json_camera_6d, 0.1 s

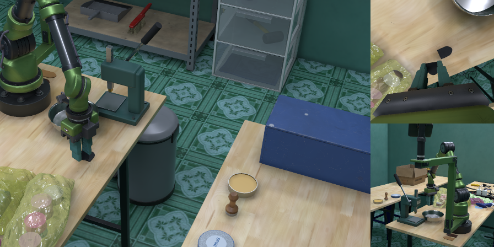R -284 79 1694, -6 79 62, 63 -45 63, 27. Camera 1176, 5 -79 -62
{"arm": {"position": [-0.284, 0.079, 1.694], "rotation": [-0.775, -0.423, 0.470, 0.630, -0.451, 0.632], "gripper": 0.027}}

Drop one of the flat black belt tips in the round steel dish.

{"arm": {"position": [-0.295, 0.035, 1.714], "rotation": [-0.704, -0.482, 0.522, 0.707, -0.403, 0.581], "gripper": 0.021}}
